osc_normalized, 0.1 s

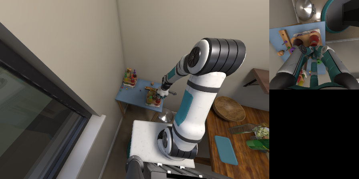R 458 -7 180, 0 0 -100, -31 95 0, 2, tips 0 -9 146, 8 -3 146, 5 7 147, -6 7 146, -9 -3 147. Base. Camera 13 194 945, 55 6 -83, 10 -99 0

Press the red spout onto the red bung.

[-0.002, -0.001, -0.015, 0.000, 0.000, 0.000, 0.98, 0.000, 0.000, 0.000, 0.000, 0.000, 0.000, 0.000, 0.000, 0.000, 0.000, 0.000, 0.000, 0.000, 0.000, 0.000, 0.000, 0.000, 0.000]
